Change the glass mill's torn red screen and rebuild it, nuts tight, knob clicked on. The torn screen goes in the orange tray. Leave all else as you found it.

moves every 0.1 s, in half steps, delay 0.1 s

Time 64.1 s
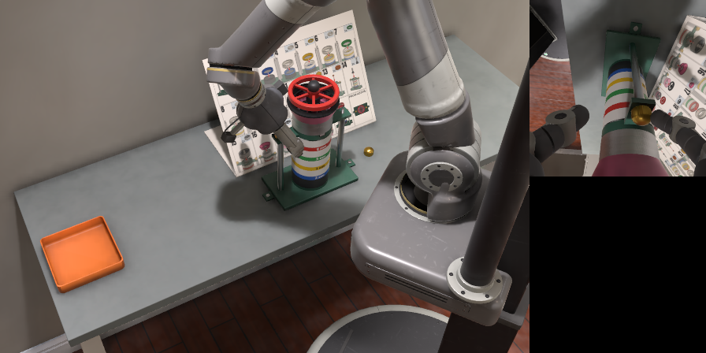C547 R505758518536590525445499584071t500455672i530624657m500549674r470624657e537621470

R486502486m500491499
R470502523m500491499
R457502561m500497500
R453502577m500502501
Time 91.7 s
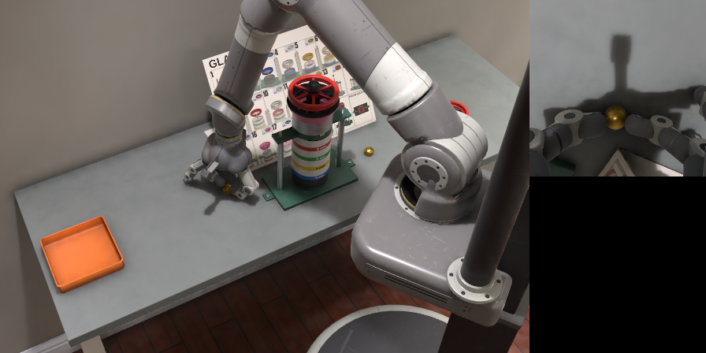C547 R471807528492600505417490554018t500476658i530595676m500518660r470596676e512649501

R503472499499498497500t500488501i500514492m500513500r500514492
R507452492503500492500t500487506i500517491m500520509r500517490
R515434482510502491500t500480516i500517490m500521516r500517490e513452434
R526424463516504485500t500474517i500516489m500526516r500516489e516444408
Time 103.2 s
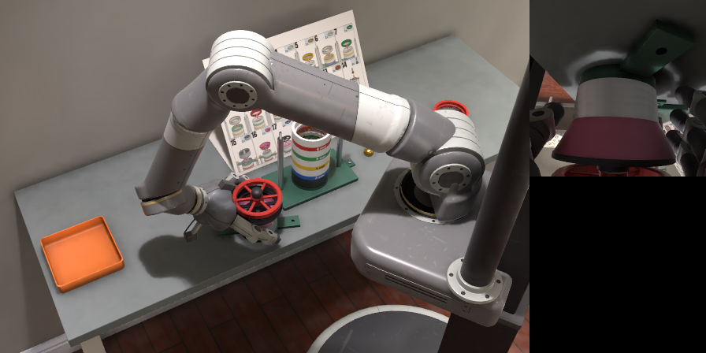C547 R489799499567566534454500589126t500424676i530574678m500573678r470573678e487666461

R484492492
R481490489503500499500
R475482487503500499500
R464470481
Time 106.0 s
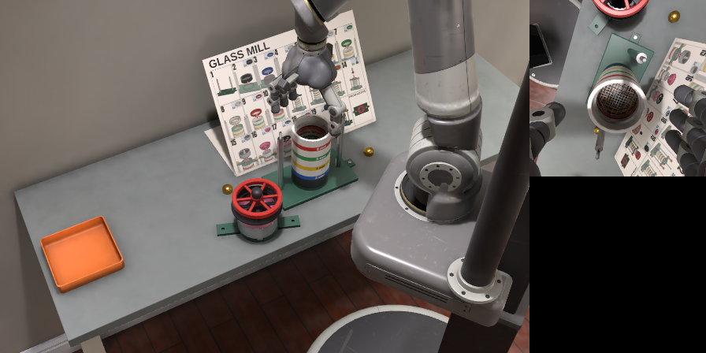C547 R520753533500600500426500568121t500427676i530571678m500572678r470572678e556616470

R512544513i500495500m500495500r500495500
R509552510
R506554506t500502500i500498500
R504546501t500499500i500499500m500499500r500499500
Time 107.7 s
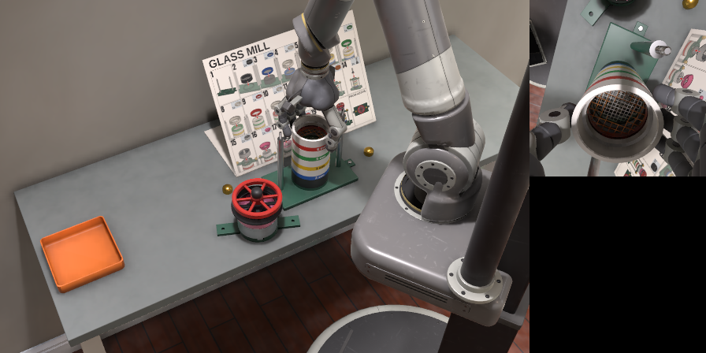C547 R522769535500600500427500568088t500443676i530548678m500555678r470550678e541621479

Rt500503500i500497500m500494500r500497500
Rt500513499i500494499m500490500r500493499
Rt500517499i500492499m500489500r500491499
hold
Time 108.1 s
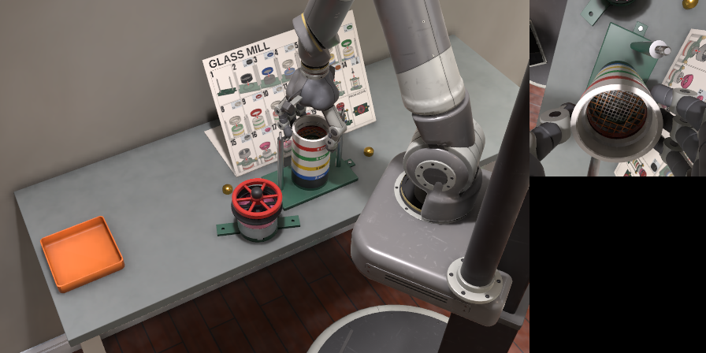C547 R522769535500600500427500568086t500443676i530545678m500553678r470545678e541621479

Rt500516499i500491500m500486500r500493500
Rm500486499
Ri500491499
R500496500m500487499
R500490500
R500478500
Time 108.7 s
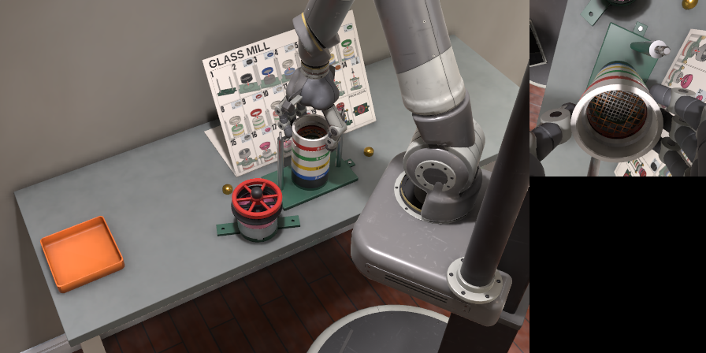C547 R522769535500600500426500568085t500444676i530544678m500552678r470544678e542621479

R500466500
R500450500
R500434500
R501436498
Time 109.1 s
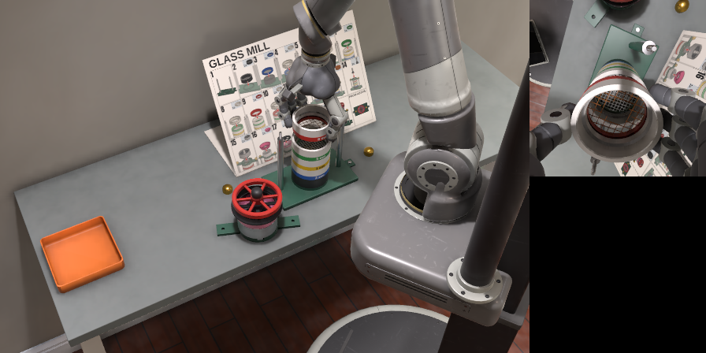C547 R522760535500600500426500568085t500444676i530544678m500552678r470544678e548618475

R500454500
R499476502
hold
hold
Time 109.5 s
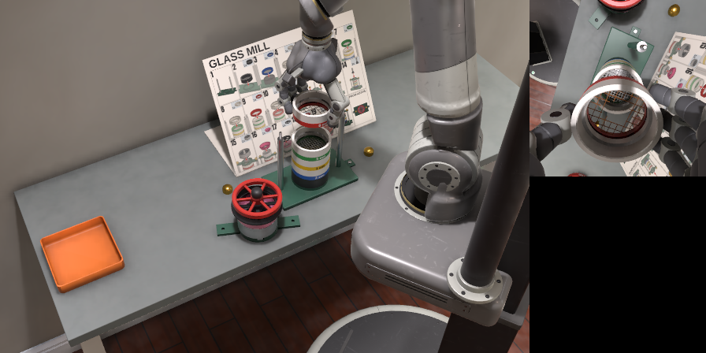C547 R522751536500600500427500568085t500444676i530544678m500552678r470544678e557616471

hold
R491492495
R480482491500498500500
R460474481500496500500
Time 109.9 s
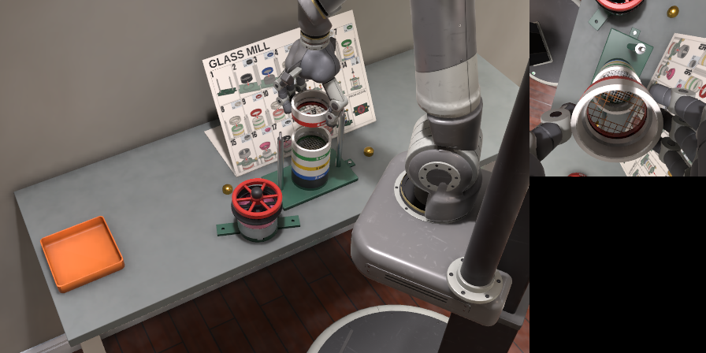C547 R521750535500600500426500568085t500444676i530544678m500552678r470544678e557616470

R437468469500494500500
R412460460500490500500
R398458453498490499500
R389470448498490499500
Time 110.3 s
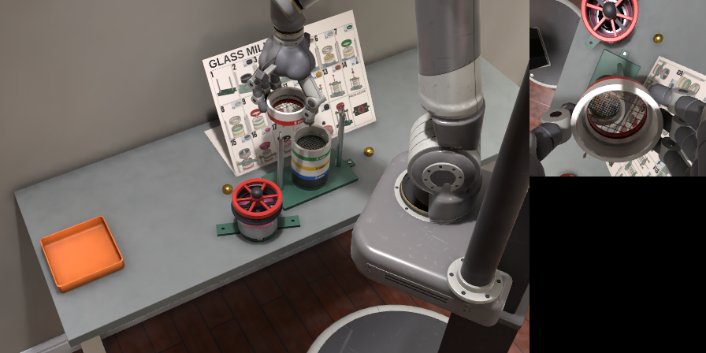C547 R505742528500600500423500563085t500444676i530544678m500552678r470544678e559615468

R385490446500488500500
R385510448500488500500
R387526449499490502500
R388540450499490502500
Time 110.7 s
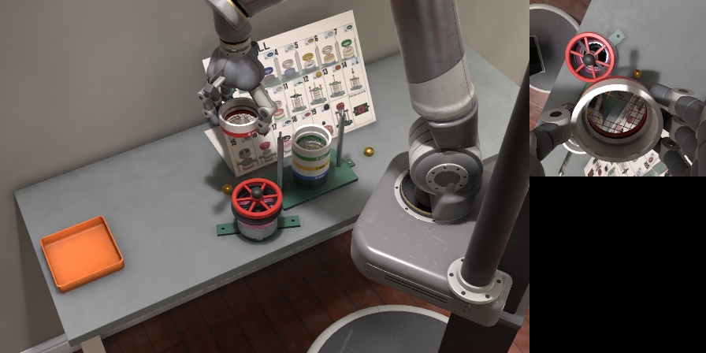C547 R479741516501600500417501556085t500444676i530544678m500552678r470544678e547618466

R392550451499490502500e411536487
R392554451499490502500
R394556452499488502500
R395556454501488504500
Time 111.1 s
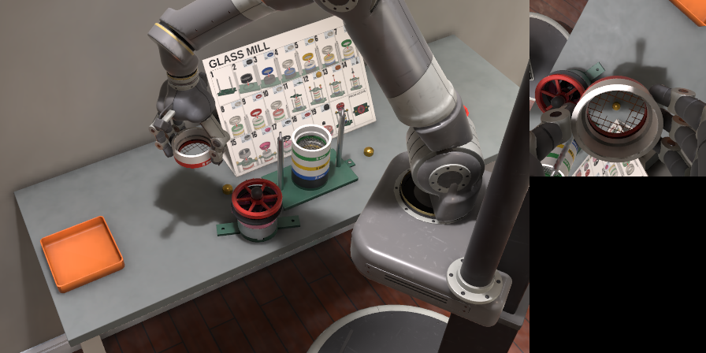C547 R455752504502600500413502550085t500444676i530544678m500552678r470544678e527626464

R395556454501490504500
R396556452499490502500
R394556452499490502500
R393556453501490504500
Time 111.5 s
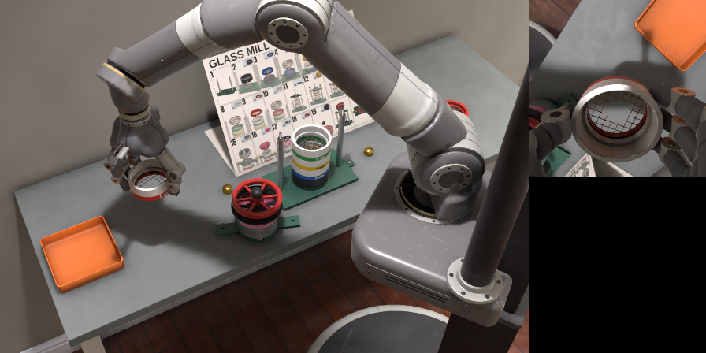C547 R431765493502600500409502542085t500444676i530544678m500552678r470544678e508639462

R393556453501490504500
R395556456501490504500
R397556457499490502500
R409548463499492502500
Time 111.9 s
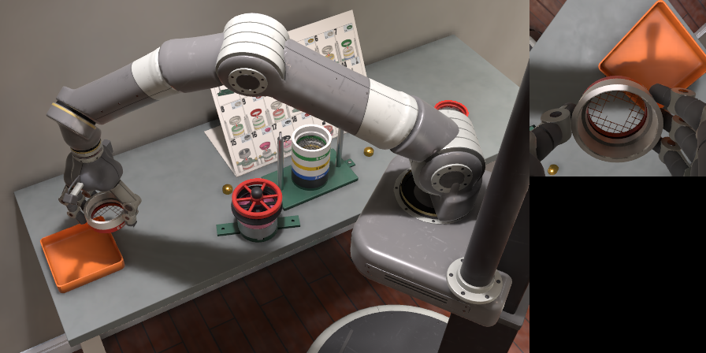C547 R407777482501600500406501535085t500444676i530544678m500552678r470544678e492658459

R426540469501492504500
R450526480501494504500
R469514491
R485506499
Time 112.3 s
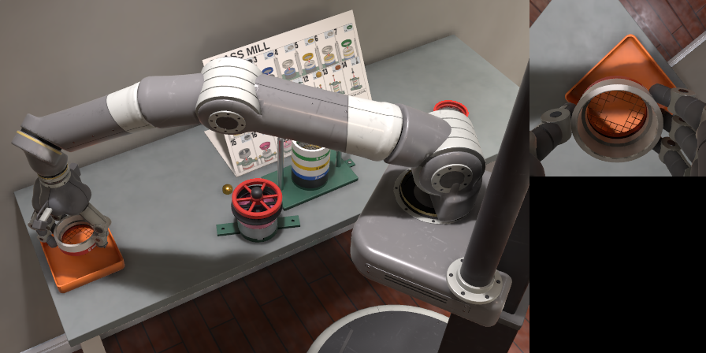C547 R393785475501600500405501530085t500444676i530544678m500552678r470544678e482677458

hold
hold
R499498502499498502500
hold
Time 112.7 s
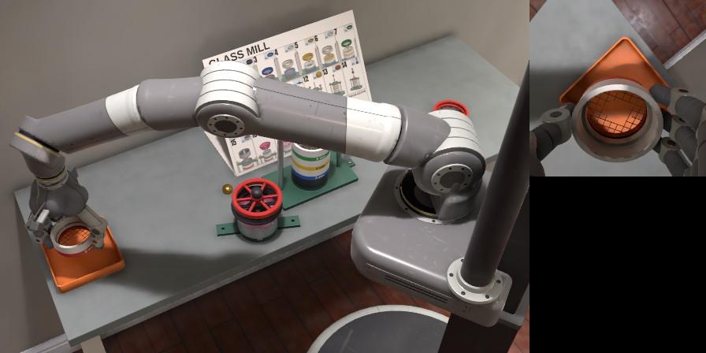C547 R392785475500600500405500530085t500444676i530544678m500552678r470544678e482679458

hold
R505508504
R509518505
R512534508
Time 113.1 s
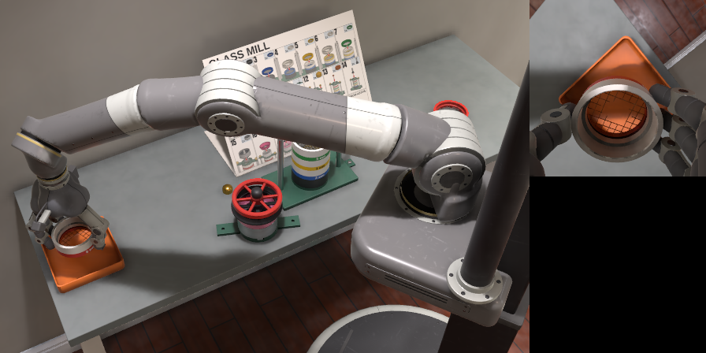C547 R393787476500600500404500530085t500444676i530544678m500552678r470544678e482678459

R515548512500502500500
R511554510
R505550504
R502538501
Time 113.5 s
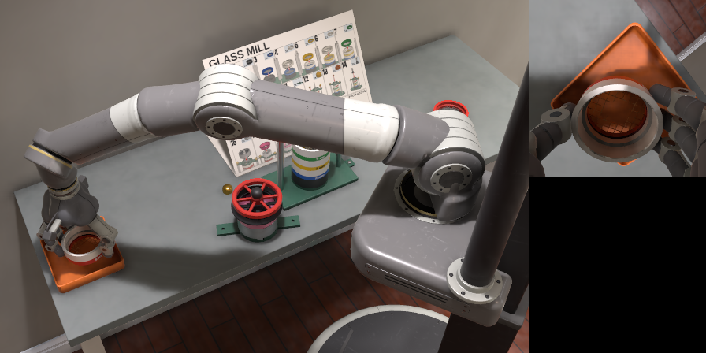C547 R395797478500600500405500531085t500444676i530544678m500552678r470544678e481681460

R503526499
R500516500
R500510500
R500506500
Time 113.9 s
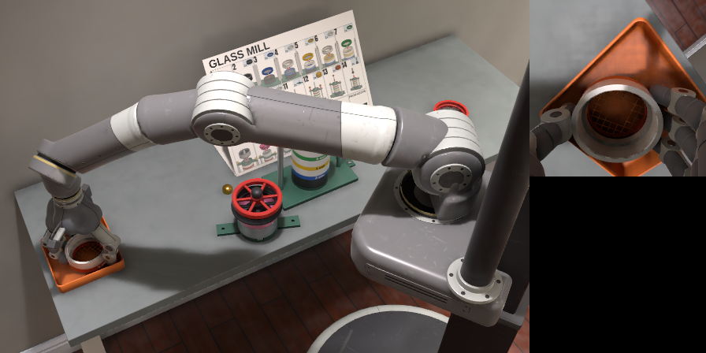C547 R395803478500600500405500530085t500444676i530544678m500552678r470544678e480685460

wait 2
Rt500512499i500494499m500490499r500496499
Rt500504500i500498500m500497500r500498500
Rt500499500i500501500m500501500r500501500
Rt500498500i500502500m500502500r500502500
Rt500497500i500503500m500503500r500504500
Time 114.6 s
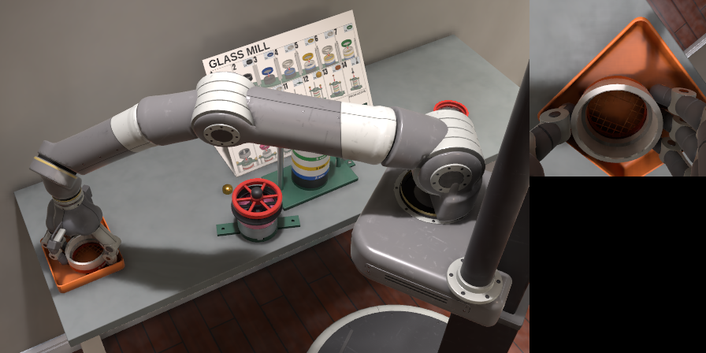C547 R395803478500600500405500530088t500442676i530545678m500553678r470544678e480686460

Rt500496500i500504500m500504500r500505500
Rt500492500i500514500m500508500r500515500
Rt500495500m500504500r500513500
Rt500499500r500509500
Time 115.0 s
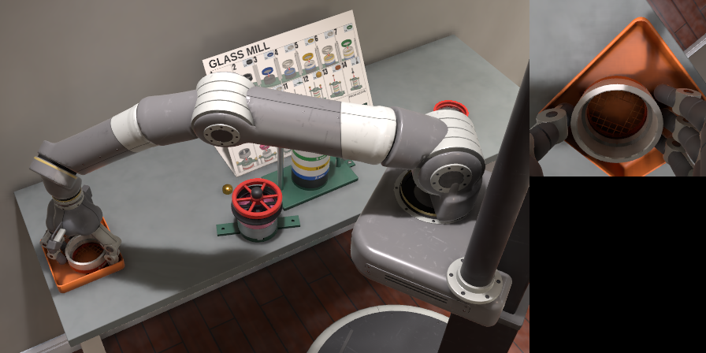C547 R395803478500600500405500530098t500437676i530553678m500559678r470554678e480686460

Rt500502500
R500498500
R500492500
R500486500
